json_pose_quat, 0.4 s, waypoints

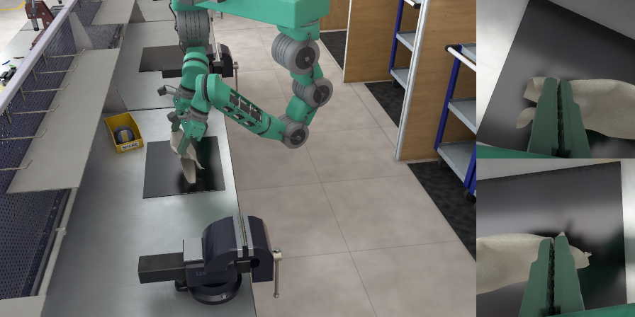R 290 -60 102, 34 -21 -92, -54 -84 0, 3. L 377 68 104, 39 -25 -89, -54 -84 0, 2. Base. Camera 1151 1065 922, -60 -57 -56, -67 74 -4
{"right": {"position": [0.290, -0.060, 0.102], "rotation": [0.056, 0.940, -0.275, 0.196], "gripper": 0.003}, "left": {"position": [0.377, 0.068, 0.104], "rotation": [0.067, 0.932, -0.274, 0.228], "gripper": 0.002}, "base": [0.000, 0.000, 0.000]}

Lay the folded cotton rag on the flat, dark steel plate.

{"right": {"position": [0.314, -0.075, 0.041], "rotation": [0.056, 0.939, -0.275, 0.196], "gripper": 0.004}, "left": {"position": [0.399, 0.052, 0.043], "rotation": [0.066, 0.932, -0.275, 0.226], "gripper": 0.000}}
